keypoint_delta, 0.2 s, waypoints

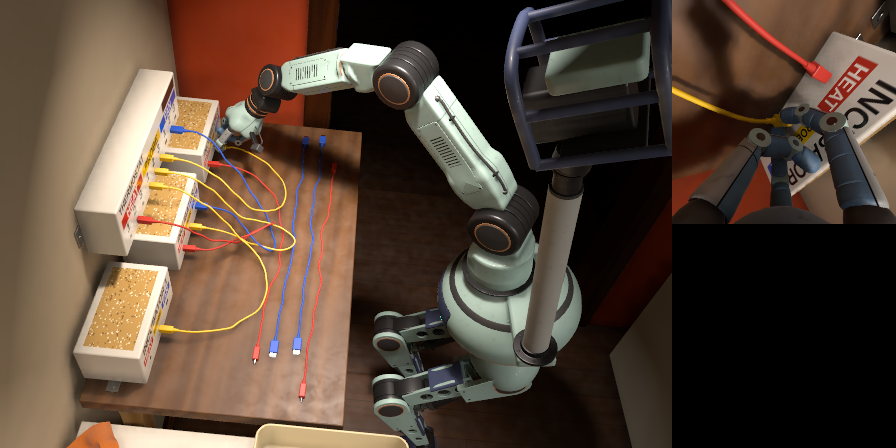R -208 1091 1223, -57 82 4, -82 -57 6, 18, tips 0 28 102, 11 -2 141, -10 -2 141. Base. Camera 1129, 5 74 67, 100 -7 0

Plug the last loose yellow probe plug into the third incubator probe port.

R491500500506504500498499501t500500501i476501488m524501487 B501500500
